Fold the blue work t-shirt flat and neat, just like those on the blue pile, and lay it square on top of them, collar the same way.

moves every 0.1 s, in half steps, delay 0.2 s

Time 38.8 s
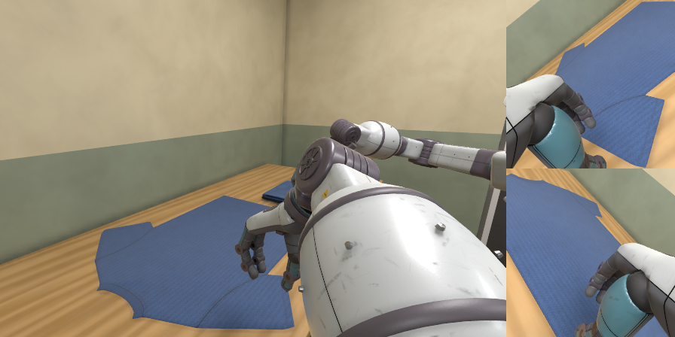C514 R559578475500600500400500505044t521525653i530589655m506589654e690546512 L514577353500600500576500435044t522475653i530411654m506409654e542557226

R499548518500482500500i500501500m500501500 L514550525500504500500
R499544516500482500500i500501500m500501500 L512546524500504500500
R500540514500486500500 L509542522500504500500
R500534514500488500500e506508499 L509536520
R500530510500488500500e504502501 L508530515500502500500
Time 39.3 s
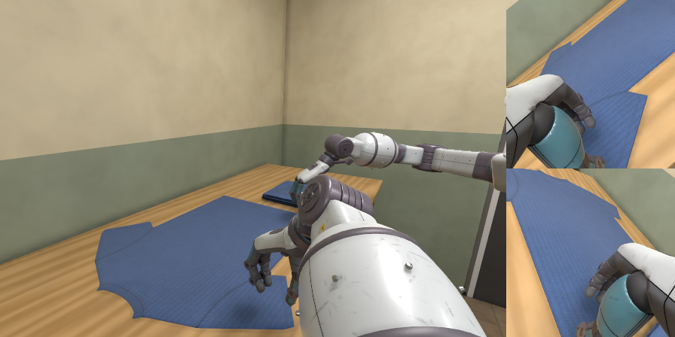C514 R559592480500600500401500488041t521527653i530588655m506589654e694551512 L517591360500600500574500433046t521475653i530409655m506409654e541564230

R499522508500490500500 L506526511500502500500
R499514504 L503514507
L502502502
hold
hold
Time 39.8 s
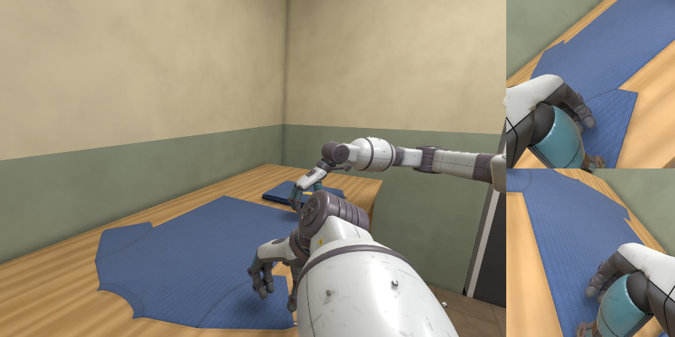C514 R559598482500600500402500480041t521527653i530588655m506589654e694553512 L518598364500600500573500431046t521475653i530409655m506409654e540569233

R500502500 L500502500
R500508502 L498510502
R502516502 L495516503
R502520502 L495520503502502500500
R502520502 L495520503
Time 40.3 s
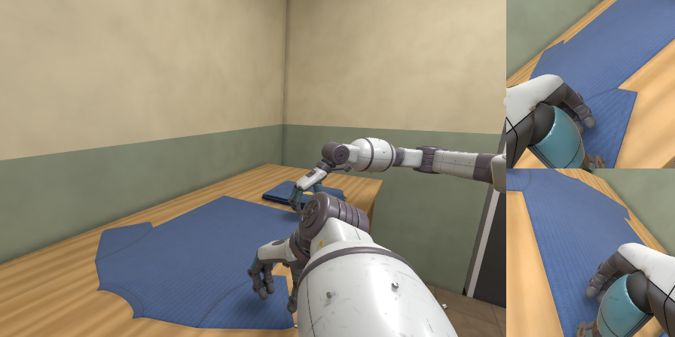C514 R559599482500600500402500480041t521527653i530588655m506589654e694553512 L518599364500600500573500431046t521475653i530409655m506409654e540570233

R500514502 L498514502
R500510500 L500508500
R500508500 L500506500
R500508500 L500506500
R500506500 L500506500
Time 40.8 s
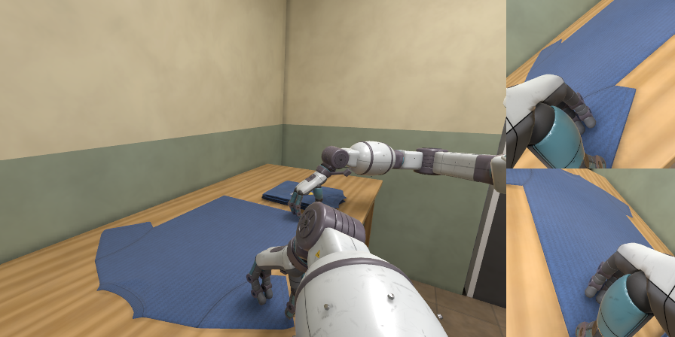C514 R559603483500600500402500480041t521527653i530588655m506589654e695555511 L518603364500600501572501431046t521475653i530409655m506409654e541571232

R500506500 L500506500
R500506500 L500506500
R500506500 L500506500
R500506500 L500506500
R500506500 L500506500
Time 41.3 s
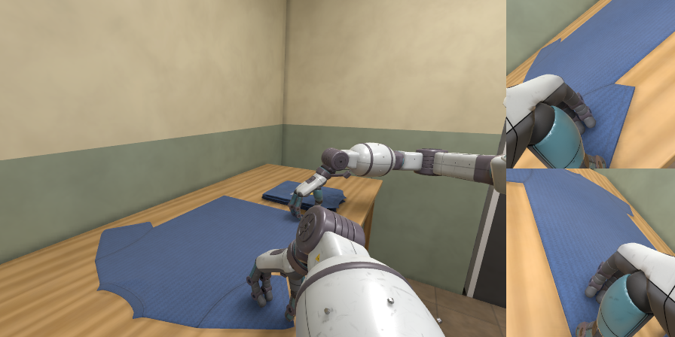C514 R559605483500600500402500480041t521527653i530588655m506589654e695556511 L518604364500600501572501431046t521475653i530409655m506409654e541571232

R500506500 L500506500
R500506500 L500506500
hold
R500504500 Lm500499500
Lt501500500
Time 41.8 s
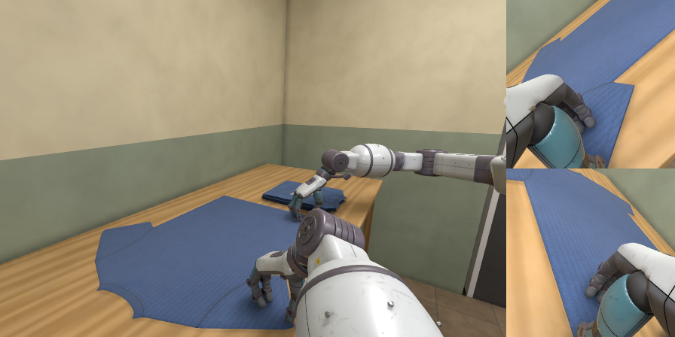C514 R559606483500600500402500480041t521527653i530589655m506589654e695556511 L518606364500600501572501431046t521475653i530409655m506409654e541572232

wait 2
R500504500
R500506500m500500501 L500506500
R500508500
Lt500500501
R500508500498500500500 L500508502
hold
Lm499500500
L498508500
Lt501501500i501500500
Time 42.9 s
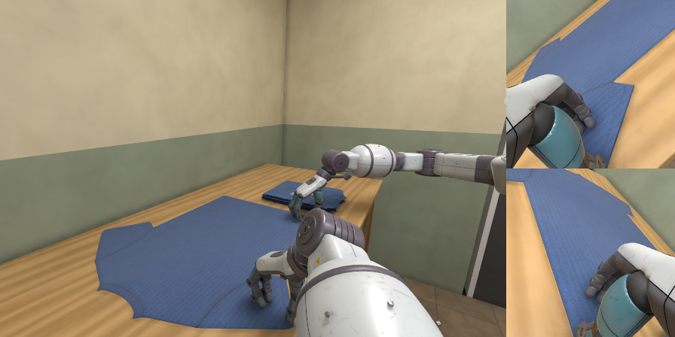C514 R559606483499600500402499480041t521527653i530588655m506589655e695557511 L518606364500600500572500431046t521475654i530409655m506409654e541572232

hold
Rt500501500i500498500m500498500 Lt500497500i500502500m500501501
R498508500t500505500i500495500m500495500 L498508502t500494500i500505500m501505500
R496508499i500495500m500495500 L497508504i500505500
R494510499i500494500m500495500 L495508505t500494500i500506500m500506500
R494510499t500504500i500494500m500495500 L495508505t500494500i500506500m500505500
R494508499t500505500i500494500m500495500 L495508505t500494500i500506500m500505500
R494508499t500505500i500494500m500495500 L495508505t500493500i500506500m500506500
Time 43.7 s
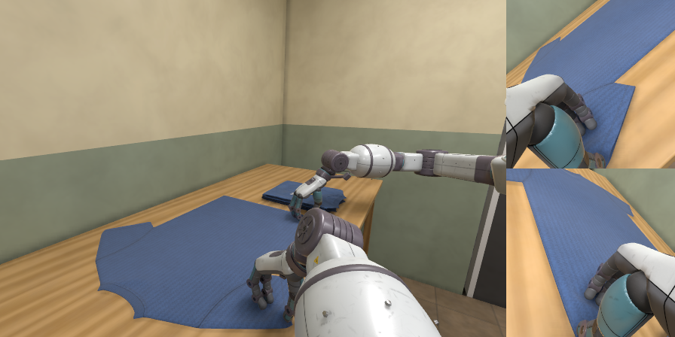C514 R559606482499600500402499480033t521530653i530584655m506584654e695557511 L517605365500600500572500431037t521472654i530414655m506414655e541572233

R494510499t500505500i500493500m500495500 L493508505t500493500i500506500m500505500
R494510499t500505500i500493500m500495500 L495508505t501493500i500506500m500505500
R494510499t500506500i500493499m500495500 L495508505t501492499i500507500m500506500
R494510499t500506500i500492499m500495500 L495508505t501492499i500507500m500506500
R494508499t500507499i500493499m500495500 L495508505t500493499i500507499m500506499
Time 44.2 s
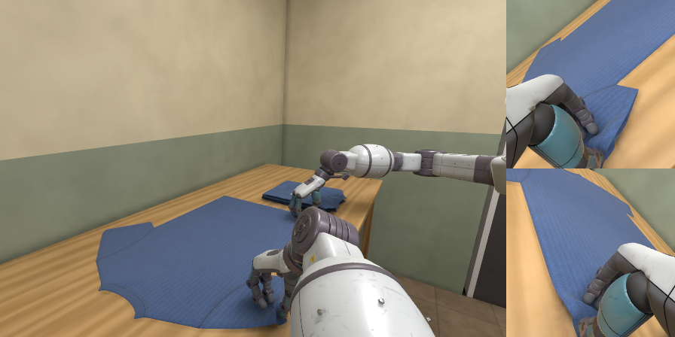C514 R557606482500600499402499480020t521535654i530575655m506576655e693557511 L516605366500600500572500431022t521465654i530423655m506422655e540573234

R494508499t500508499i500494500m500495500 L495508505t500495499i500508499m500506499
R494508499t500507499i500494500m500495500 L493508505t500495500i500507500m500505500
R494508499t500506500i500494500m500495500 Li500506500m500504500
R494508499t500505500i500495499m500495500 L495508503t500496500i500506499m500505500
R494508499t500506500m500495500 L495508503t500494500m500505500
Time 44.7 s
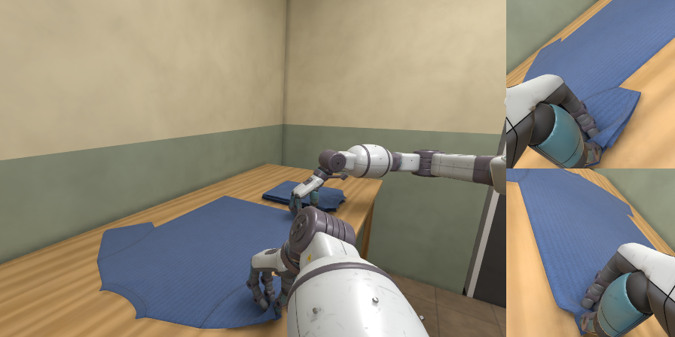C514 R556606482500600500402500480004t521543653i530565655m506569654e692557511 L515606367500600501572501431004t521456653i530433655m506431654e540574235

R496510501t501508499m500495499 L495508503t500498500m500505500
Rt501510499m500496500 Lt500496499i499503499m500501500
R498510502t502516495i500492497m500496498 Lt501485495i499511496m500504498
Rt503527490i499484493m501492496 Lt503473490i498518493m501507496
Rt504536485i498478490m501489494 Lt504466486i498523490m501509495
